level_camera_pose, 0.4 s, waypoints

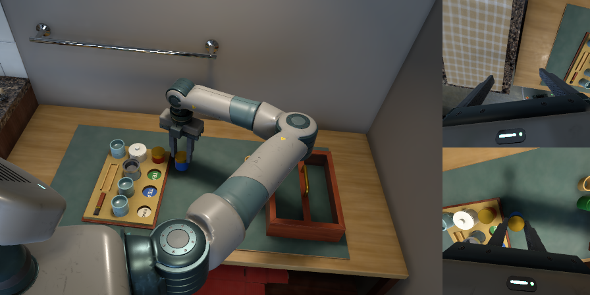R -59 921 816, 0 100 0, 92 0 -39, 45. L -677 735 720, 0 100 0, 96 0 27, 128. Base. Camera 1015, 6 73 68, 100 -8 0
R485730454500600500592500461045 L331684430500600500596500527128 B500500500

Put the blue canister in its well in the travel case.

R466724433500600500588500453035
